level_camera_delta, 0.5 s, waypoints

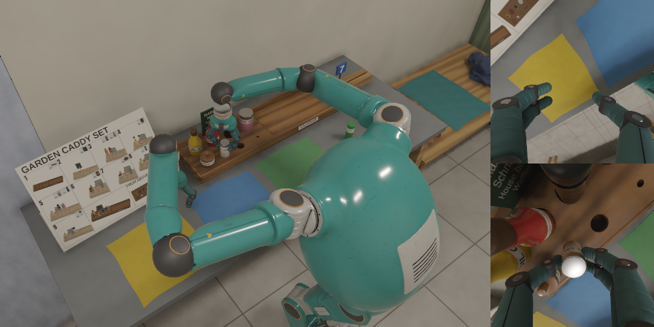R -79 1169 1142, -1 100 0, 99 1 -14, 25, tips 0 -21 144, 12 21 146, -12 21 146. L -209 1070 809, 0 100 1, 100 0 -3, 60, tips 0 39 146, 12 -38 146, -12 -38 147. Base. Camera 2074, 0 74 67, 100 0 0

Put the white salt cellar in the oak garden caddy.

R500512500500501499485t500515494i500488496m500488496 L500500500500499500500t500501500i500500500m500500500 B500500500
